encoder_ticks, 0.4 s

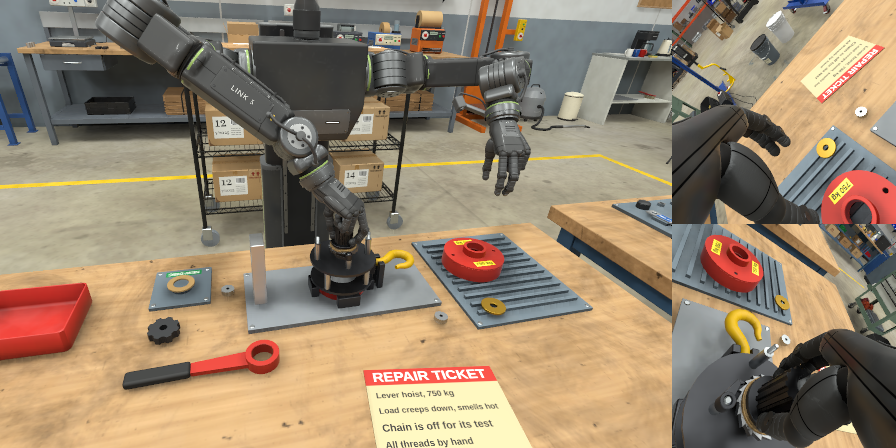R joints 117 24 -132 114 71 -22 46, 463 -1 131, -1 -1 -100, 54 84 -1, 29, tips 14 18 104, 19 61 105, 4 58 104, -8 35 48, -18 34 43. L joints 116 82 -111 127 73 -62 40, 463 298 223, 0 0 -100, -98 17 0, 60, tips 12 -3 105, 20 -76 105, 5 -76 106, -8 -34 55, -18 -33 50. Torso joints 704. Base. Camera 1068 -188 508, -84 24 -49, 25 97 4
3376,2318,545,3347,2857,1799,2573,29,14,18,104,19,61,105,4,58,104,-8,35,48,-18,34,43,3372,2977,787,3491,2879,1342,2503,60,12,-3,105,20,-76,105,5,-76,106,-8,-34,55,-18,-33,50,704,0,0,2048

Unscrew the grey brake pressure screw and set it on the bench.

3200,2393,738,3216,3348,1647,1700,14,16,51,91,18,42,99,5,43,98,-8,36,47,-18,35,43,3372,2977,786,3489,2879,1343,2502,61,12,-3,105,20,-76,105,5,-76,106,-8,-34,55,-18,-33,50,705,0,0,2048
